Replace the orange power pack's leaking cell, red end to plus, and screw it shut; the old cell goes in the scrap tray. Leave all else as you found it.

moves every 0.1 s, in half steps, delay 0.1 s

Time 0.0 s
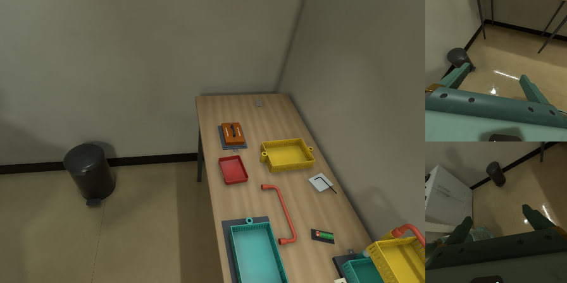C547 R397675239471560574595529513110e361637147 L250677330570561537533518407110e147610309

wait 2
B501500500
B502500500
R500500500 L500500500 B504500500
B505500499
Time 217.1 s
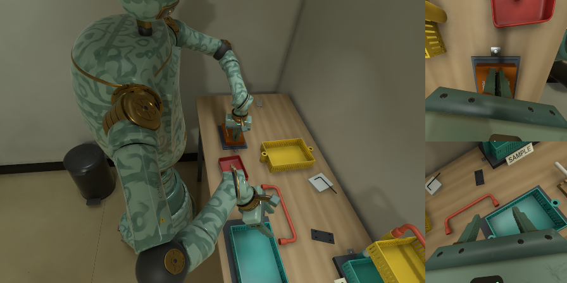C547 R556685335563577487480500402069e482623285 L536710449500600500400500509007e516635516

hold
L500500500
hold
L499498498500492500500
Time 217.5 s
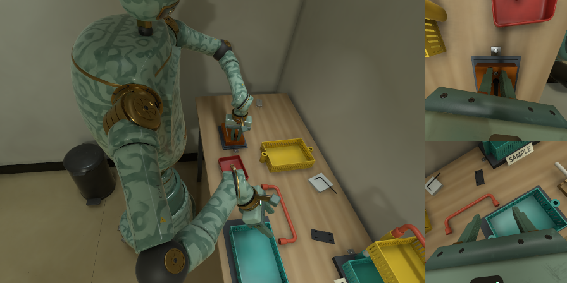C547 R556685335563577487480500402069e482623285 L536710450500600500400500509018e516635516

L499496498500450500500
L500492496500406500500
L500490496501384502500
L499492498499380503500
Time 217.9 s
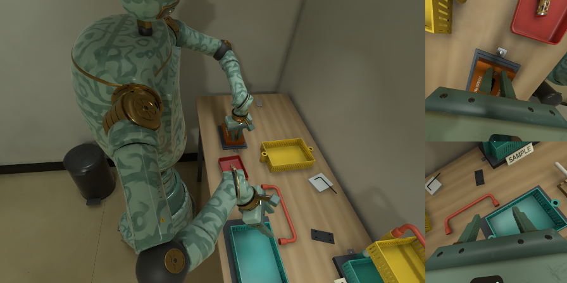C547 R556685335563577487480500402069e482623285 L536709449500600500407500463018e516635516

L500494500498380501500
L500494500500380500500
L500496500501380502500
L500498500499380503500
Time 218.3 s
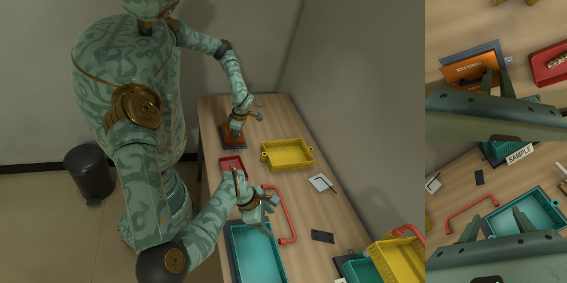C547 R556685335563577487480500402069e482623285 L536708449501600500471500404018e516635516

L498500501499380503500e494510501
L498500501499382503500
L500500500500382500500
L500500500500380500500
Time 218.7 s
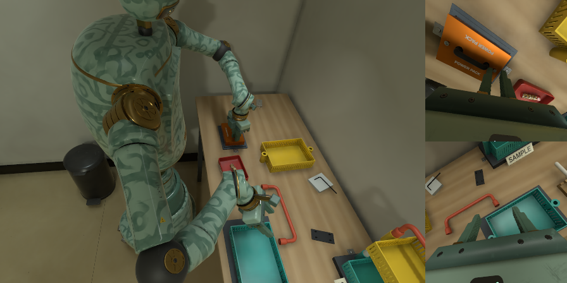C547 R556685335563577487480500402069e482623285 L536708449500600499557500418017e516636516

L497500499499380503500
L498498501499380503500
L500498500501380502500
L500500500501378502500
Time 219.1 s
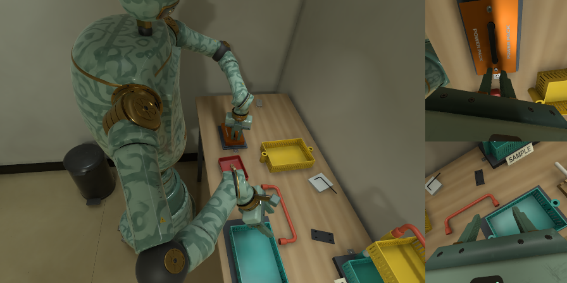C547 R556685335563577487480500402069e482623285 L536708449500600500600500493018e515637516

L500500500499380503500
L498500501498380501500
L498500501498380501500
L500498500499380503500
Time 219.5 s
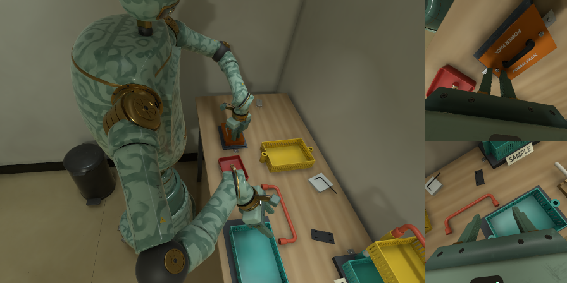C547 R556685335563577487480500402069e482623285 L536708449500600500568500574018e515637516

L500498500499380503500
L500498500501380502500
L498500501501380502500
L499500503498382501500
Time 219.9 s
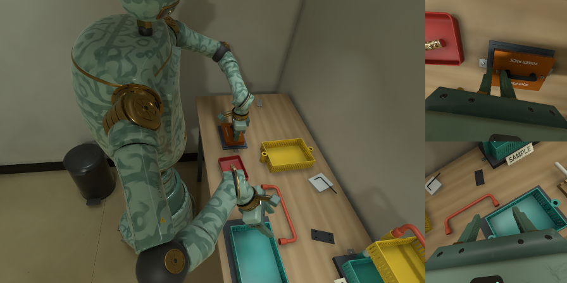C547 R556685335563577487480500402069e482623285 L536708449500600500484500599018e515637516

L499500503498380501500
L498502505499386503500
L494510505501430502500
L499514503500474500500
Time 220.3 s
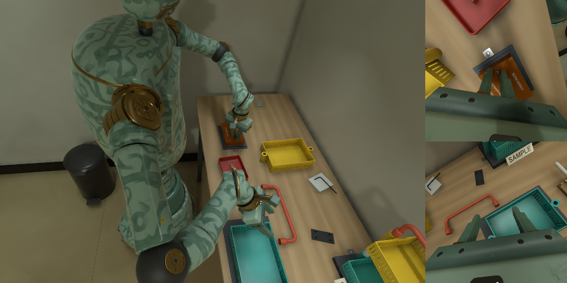C547 R556685335563577487480500402069e482623285 L536708450500600500417500555018e514638516

hold
L499502498500500500483
hold
hold
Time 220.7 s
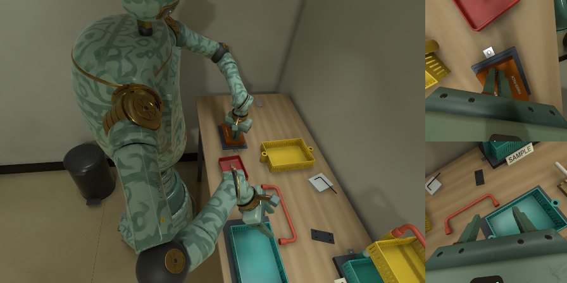C547 R556685335563577487480500402069e482623285 L536710450500600500414500551008e514639516

L498500501
L498500501500510500500
L498500501500550500500
L500500500502594499500
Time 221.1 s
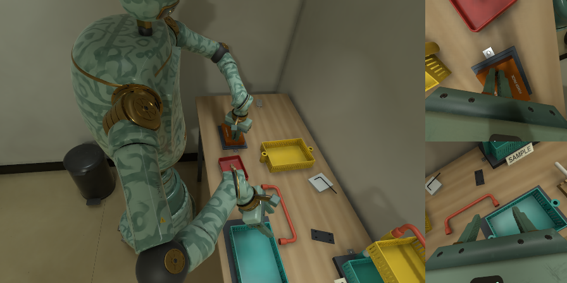C547 R556685335563577487480500402069e482623285 L536710450500600500418500558008e514639516

L500500500501616497500
L501500502501620497500
L501502502499620498500
L501502502500618500500
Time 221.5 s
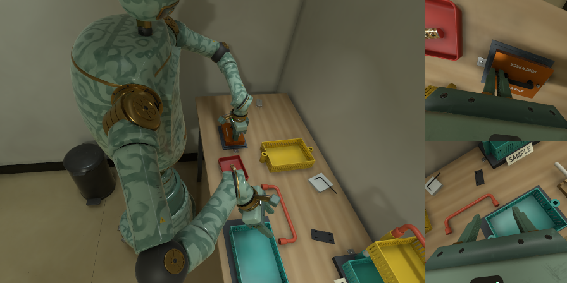C547 R556685335563577487480500402069e482623285 L535710450500600500490500599007e514638516

L502502499502618499500
L502502499501622497500
L502502499499620498500
L500502500499620498500
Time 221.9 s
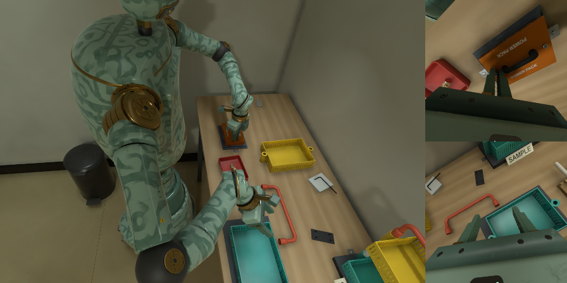C547 R555685335563577487480500402069e482623285 L536710450500600500571500570007e515637516

L500502500499618498500
L499502498501620497500
L499502498501620497500
L499502498499622498500
